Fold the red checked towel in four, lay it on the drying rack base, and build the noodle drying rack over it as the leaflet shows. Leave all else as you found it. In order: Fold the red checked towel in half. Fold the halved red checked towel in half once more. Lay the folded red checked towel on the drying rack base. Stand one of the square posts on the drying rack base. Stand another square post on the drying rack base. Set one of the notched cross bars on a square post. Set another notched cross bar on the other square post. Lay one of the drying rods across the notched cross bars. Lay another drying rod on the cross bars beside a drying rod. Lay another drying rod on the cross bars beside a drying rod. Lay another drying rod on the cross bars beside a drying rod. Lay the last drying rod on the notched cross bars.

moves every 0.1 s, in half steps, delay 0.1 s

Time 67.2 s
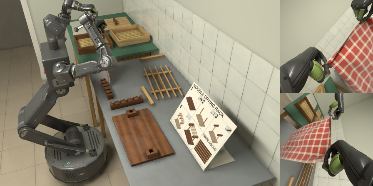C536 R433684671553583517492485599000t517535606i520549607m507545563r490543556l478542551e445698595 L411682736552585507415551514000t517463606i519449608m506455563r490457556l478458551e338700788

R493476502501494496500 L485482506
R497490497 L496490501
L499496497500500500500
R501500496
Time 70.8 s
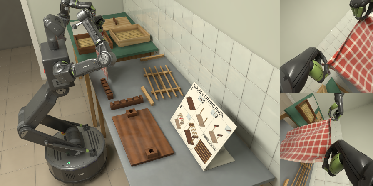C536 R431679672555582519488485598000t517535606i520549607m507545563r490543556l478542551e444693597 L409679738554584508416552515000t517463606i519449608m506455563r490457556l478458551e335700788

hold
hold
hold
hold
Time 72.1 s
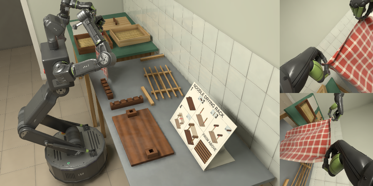C536 R432680672555582519488485598000t517535606i520549607m507545563r490543556l478542551e444694597 L410680738553584508416552515000t517463606i519449608m506455563r490457556l478458551e335701788

R552540514499500504500 L552538514499500504500
R566550518498500506500 L566550518499500504500e505518504
R575556522500500506500 L573556521499500504500
R576558524500500506500 L577558522498500506500
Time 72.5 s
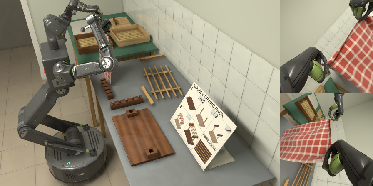C536 R442688676552584517489487598000t517535606i520549607m507545563r490543556l478542551e447702597 L419687741551586507415550515000t517463606i519449608m506455563r490457556l478458551e337704789

R576558524498500506500 L579560523497500508500
R576558524497500508500 L578558525497500508500
R576558524497500509500 L578558525497500508500
R576556524497500508500 L578556525497500508500
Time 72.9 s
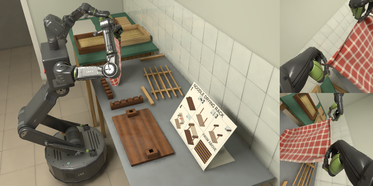C536 R461702682546587516489488599000t517535606i520549607m507545563r490543556l478542551e449713597 L438702747546589505412545514000t517463606i519449608m506455563r490457556l478458551e343708789

R574556523497500508500 L577556522497500508500e539510497
R573556523499500508500 L574558523497500508500e540510495
R571560522500500506500 L573560523496500505500e538512494
R566564523498500506500 L569564521496500505500e541518493
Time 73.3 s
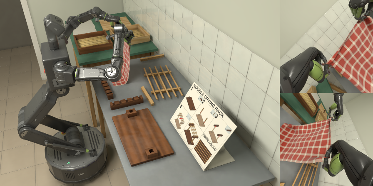C536 R477715688540590514490489599000t517535606i520549607m507545563r490543556l478542551e450720601 L454715753540592503409539513000t517463606i519449608m506455563r490457556l478458551e351710789

R564566522 L567566521499500504500
R561568521499500502500 L565570520499500502500
R561572519499500502500 L563572520499500502500
R561572519499500502500 L561572519499500502500
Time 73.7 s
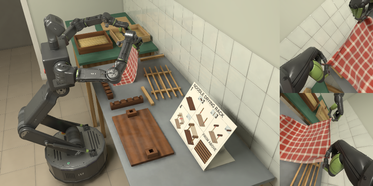C536 R492731693537592513490490599000t517535606i520549607m507545563r490543556l478542551e451727606 L469731758537593501408536512000t517463606i519449608m506455563r490457556l478458551e360715787

R559570518499502502500 L559568518499500502500
R553564518 L554562516499498502500
R544552515500500500500 L546552514
R531536508 L530536510500500500500e528510486
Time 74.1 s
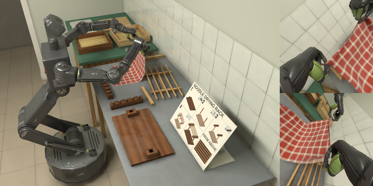C536 R504746697536593512491491599000t517535606i520549607m507545563r490543556l478542551e450732613 L481746762535594501407534512000t517463606i519449608m506455563r490457556l478458551e369720784

R518520504502500501500 L517520506
R506506500 L508506501
R499500497500500500500
hold
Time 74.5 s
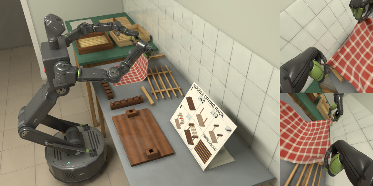C536 R508750699535593512491490599000t517535606i520549607m507545563r490543556l478542551e450733617 L485750764535594501407534512000t517463606i519449608m506455563r490457556l478458551e373722782

R499498497
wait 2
R499496496 L498496495
R500496494 L498496493
L499496496
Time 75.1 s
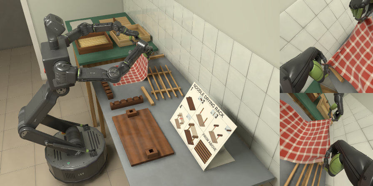C536 R508750699535593512491491599000t517535606i520549607m507545563r490543556l478542551e450733617 L485750763535594501407534512000t517463606i519449608m506455563r490457556l478458551e373722782

hold
hold
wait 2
R491490495 L491490495500498500500
R482480492 L482480492498496499500
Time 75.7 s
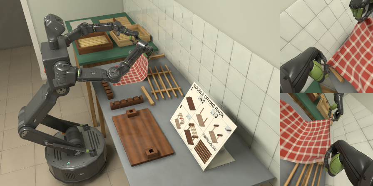C536 R508750698535593512491490599000t517535606i520549607m507545563r490543556l478542551e450733617 L485750763535594501407534512000t517463606i519449608m506455563r490457556l478458551e373722782

R468464487501500498500 L468462489494492498500
R455450484 L455448484491488497500
R443436481501500496500 L443436481489486494500
R438428479 L438430479487486494500
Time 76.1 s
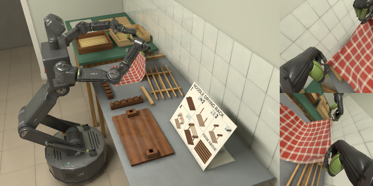C536 R504745697536593512491490599000t517535606i520549607m507545563r490543556l478542551e450732612 L481745762536593499407536507000t517463606i519449608m506455563r490457556l478458551e368720784

R436426478501500498500e502472469 L436426478485484495500
R436426478501500498500 L436428478487484495500e458474511
R436428476501500496500 L434428475487484495500
R434428475 L433428475489486494500
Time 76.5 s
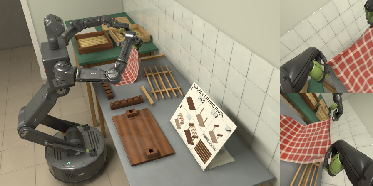C536 R489728692539591513491490599000t517535606i520549607m507545563r490543556l478542551e451727605 L466728757541591495409540490000t517463606i519449608m506455563r490457556l478458551e358716788

R434428475501498496500 L433428475491490495500
R434432477502498494500 L432428477494492494500
R436434476502500494500 L431430474498496493500
R436436476502500494500 L429432473500498494500
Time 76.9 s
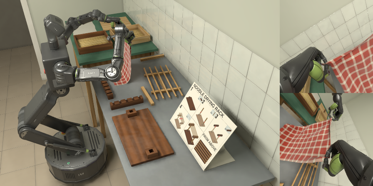C536 R475713688542590515490489599000t517535606i520549607m507545563r490543556l478542551e450720602 L452713752546588492412544479000t517463606i519449608m506455563r490457556l478458551e350712789

R434438475503500492500 L429432473503500492500
R434440475503500492500 L429434473503500492500
R436442476504500493500 L428436471504500493500e473476499
R438444477504500493500 L426440470504502495500
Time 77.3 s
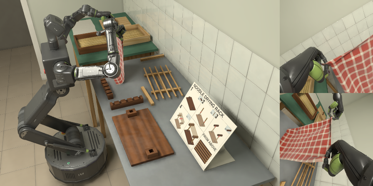C536 R461700683547587516489488599000t517535606i520549607m507545563r490543556l478542551e450713600 L437698747552585494416549479000t517463606i519449608m506455563r490457556l478458551e344708789

R443448476502500494500 L422446469502502494500
R444454479501500496500 L418456468502500494500
R445458481501500496500 L414462466502500494500
R447462482502500494500 L414468466501500496500
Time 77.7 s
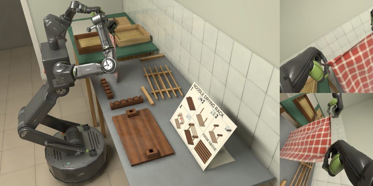C536 R450690679550584518489486598000t517535606i520549607m507545563r490543556l478542551e448704599 L423688741555583495418553480000t517463606i519449608m506455563r490457556l478458551e338704789

R453468484 L420474468501500498500
R460474486501500496500 L433478473501500498500
R472482488 L452484479e484488497
R484488492e493484496 L471488486503502499500e487490495
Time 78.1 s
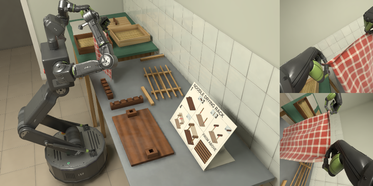C536 R438682676554582519488485598000t517535606i520549607m507545563r490543556l478542551e446698599 L404681734558581496420557480000t517463606i519449608m506455563r490457556l478458551e334701788

L488494492
R499496496 L497498497500500500500
hold
hold
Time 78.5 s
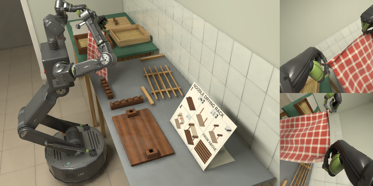C536 R436680675554582519488485598000t517535606i520549607m507545563r490543556l478542551e445696599 L400680733559581497420557482000t517463606i519449608m506455563r490457556l478458551e332700788

hold
hold
hold
hold
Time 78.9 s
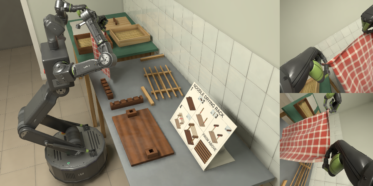C536 R436680675554582519488485598000t517535606i520549607m507545563r490543556l478542551e445695599 L400680733559581497420557481000t517463606i519449608m506455563r490457556l478458551e332700788

hold
hold
hold
hold
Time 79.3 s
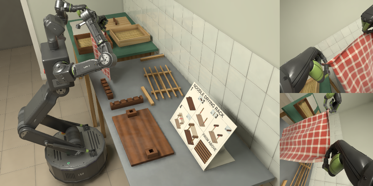C536 R436680675554582519488485598000t517535606i520549607m507545563r490543556l478542551e445696599 L400680733559581497420557481000t517463606i519449608m506455563r490457556l478458551e332700788

hold
hold
hold
hold
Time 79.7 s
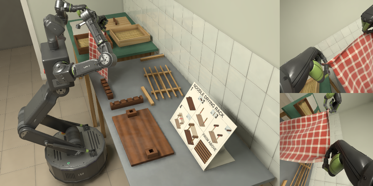C536 R436680675554582519488485598000t517535606i520549607m507545563r490543556l478542551e445696599 L400680733559581497420557481000t517463606i519449608m506455563r490457556l478458551e332700788

hold
hold
hold
hold
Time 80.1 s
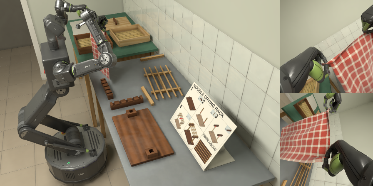C536 R436680675554582519488485598000t517535606i520549607m507545563r490543556l478542551e445696599 L400680733559581497420557481000t517463606i519449608m506455563r490457556l478458551e332700788

hold
hold
hold
hold
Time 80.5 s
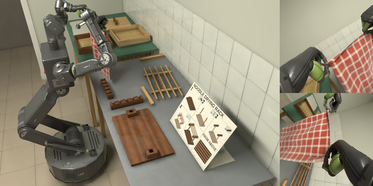C536 R436680675554582519488485598000t517535606i520549607m507545563r490543556l478542551e445696599 L400680733559581497420557481000t517463606i519449608m506455563r490457556l478458551e332700788

hold
hold
hold
hold
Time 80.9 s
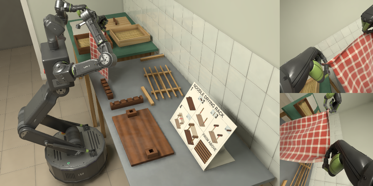C536 R436680675554582519488485598000t517535606i520549607m507545563r490543556l478542551e445696599 L400680733559581497420557481000t517463606i519449608m506455563r490457556l478458551e332700788

hold
hold
hold
hold
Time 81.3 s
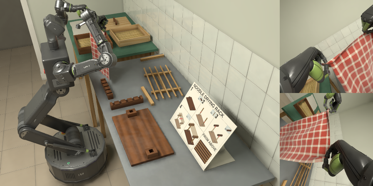C536 R436680675554582519488485598000t517535606i520549607m507545563r490543556l478542551e445696599 L400680733559581497420557481000t517463606i519449608m506455563r490457556l478458551e332700788

hold
hold
hold
hold
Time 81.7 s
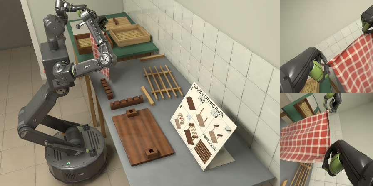C536 R436680675554582519488485598000t517535606i520549607m507545563r490543556l478542551e445696599 L400680733559581497420557481000t517463606i519449608m506455563r490457556l478458551e332700788

hold
hold
hold
hold
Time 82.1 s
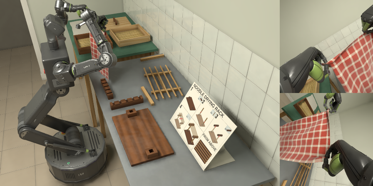C536 R436680675554582519488485598000t517535606i520549607m507545563r490543556l478542551e445696599 L400680733559581497420557481000t517463606i519449608m506455563r490457556l478458551e332700788

hold
hold
hold
hold
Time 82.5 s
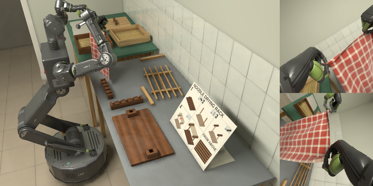C536 R436680675554582519488485598000t517535606i520549607m507545563r490543556l478542551e445696599 L400680733559581497420557481000t517463606i519449608m506455563r490457556l478458551e332700788

hold
hold
hold
hold
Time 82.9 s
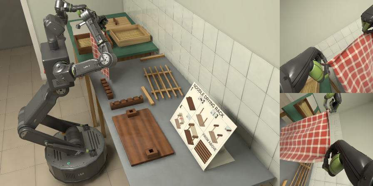C536 R436680675554582519488485598000t517535606i520549607m507545563r490543556l478542551e445696599 L400680733559581497420557481000t517463606i519449608m506455563r490457556l478458551e332700788

hold
hold
hold
hold
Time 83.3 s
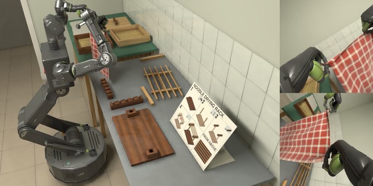C536 R436680675554582519488485598000t517535606i520549607m507545563r490543556l478542551e445696599 L400680733559581497420557481000t517463606i519449608m506455563r490457556l478458551e332700788

hold
hold
hold
hold
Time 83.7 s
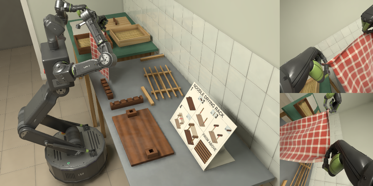C536 R436680675554582519488485598000t517535606i520549607m507545563r490543556l478542551e445696599 L400680733559581497420557481000t517463606i519449608m506455563r490457556l478458551e332700788

R503504499 L503504499
R506510500 L508512501
R515520501 L518526504499500502500
R520528503499500502500 L525538508
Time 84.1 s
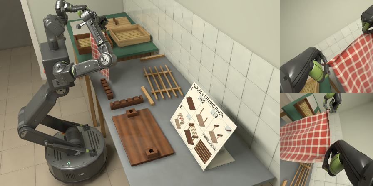C536 R437681675554582519488485598000t517535606i520549607m507545563r490543556l478542551e446696599 L401681733559581497420557481000t517463606i519449608m506455563r490457556l478458551e332701788

R526534505 L536546512497502501500
R532536507499500502500 L545548516
R535534508499500502500 L553544518499500502500
R540530507499500502500 L559534520499500504500
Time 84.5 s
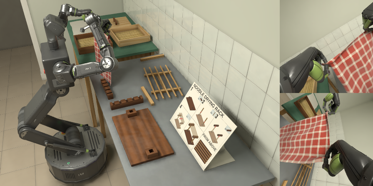C536 R441688677553583519488485598000t517535606i520549607m507545563r490543556l478542551e447703597 L407690735557582495419556481000t517463606i519449608m506455563r490457556l478458551e330707789

R542524508499500504500 L564524522499500504500
R543520510 L568518523
R544516513499500504500 L570514524499500502500
R546516514499500504500 L572512525499500504500e534496499
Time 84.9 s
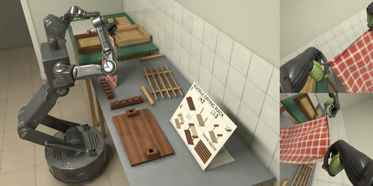C536 R451695679551584517489486598000t517535606i520549607m507545563r490543556l478542551e449708597 L422698741555583495418553481000t517463606i519449608m506455563r490457556l478458551e334710790

R550522515498500506500 L572518525500502506500
R556530517498500506500 L573524523502502507500
R561538519500500506500 L574532523502504507500
R565544520500500506500 L574538523504506508500
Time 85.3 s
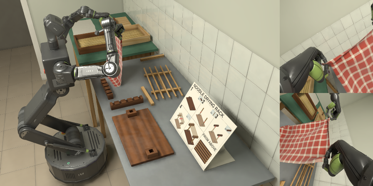C536 R463700683547587516489488599000t517535606i520549607m507545563r490543556l478542551e450713599 L438703747551586494415549482000t517463606i519449608m506455563r490457556l478458551e342709790

R569550521497500508500 L574544523506508508500
R571552522497500508500 L574546523506506508500
R569556521498500506500 L572550525506506508500e541508493
R565558520499500504500 L569554521504506506500e539510492
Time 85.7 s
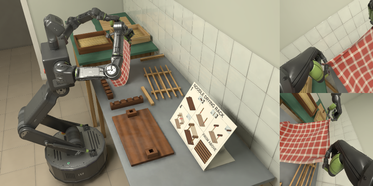C536 R478711688542590514490489599000t517535606i520549607m507545563r490543556l478542551e450719603 L455713753544589494411543488000t517463606i519449608m506455563r490457556l478458551e352712789

R561562519499500504500 L563558520505506504500e537512491
R559564518499500504500 L561560519505508504500e539518490
R559568518 L559562520505508504500
R557566518501500503500 L557566519505506504500
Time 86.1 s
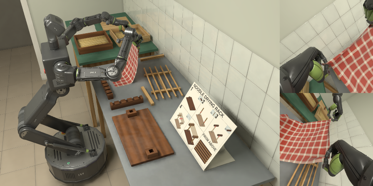C536 R492725693538591513490490599000t517535606i520549607m507545563r490543556l478542551e451724608 L469726758540592495408539494000t517463606i519449608m506455563r490457556l478458551e361714787

R557568518501500503500 L557566518505506504500
R556566517499500502500 L557564518505506504500
R550558515 L550556515506504502500
R540548512499500502500 L540546512504504501500
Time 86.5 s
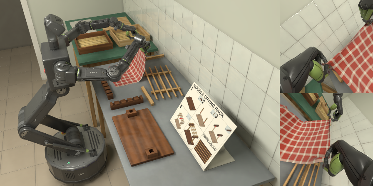C536 R505741698536592513490490599000t517535606i520549607m507545563r490543556l478542551e450729615 L482741763536593496407536500000t517463606i519449608m506455563r490457556l478458551e370720783

R527532507 L526530509
R516518503 L516518503502502501500
R504506499 L506506500
L501500498
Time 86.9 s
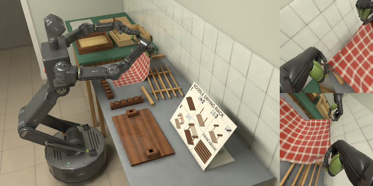C536 R512749700535593512490490599000t517535606i520549607m507545563r490543556l478542551e449730621 L489749765535594497406535503000t517463606i519449608m506455563r490457556l478458551e375723781

hold
hold
R499498497
hold
hold
